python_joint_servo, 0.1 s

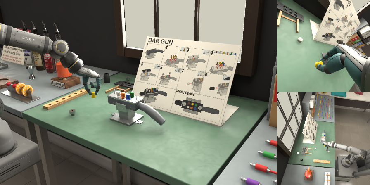R joints 42 -11 20 124 -21 33 37, 410 -169 870, 0 -2 -100, 71 -71 1, 3, tips 13 27 104, 13 49 105, 5 37 58. Torso joints 366. Base. Camera -295 -983 1284, 72 59 -37, 62 -78 -5
arm.servo_j([0.733, -0.192, 0.343, 2.165, -0.358, 0.576, 0.651])
arm.gripper.move(0.003)
arm.move_thumb(0.013, 0.027, 0.104)
arm.move_index(0.013, 0.049, 0.105)
arm.move_middle(0.005, 0.037, 0.058)
torso.move(0.366)
base.move(0.000, 0.000, 0.000)

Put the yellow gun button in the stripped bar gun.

arm.servo_j([0.749, -0.086, 0.232, 1.930, -0.260, 0.672, 0.424])
arm.gripper.move(0.000)
arm.move_thumb(0.013, 0.032, 0.103)
arm.move_index(0.013, 0.044, 0.104)
arm.move_middle(0.005, 0.037, 0.057)
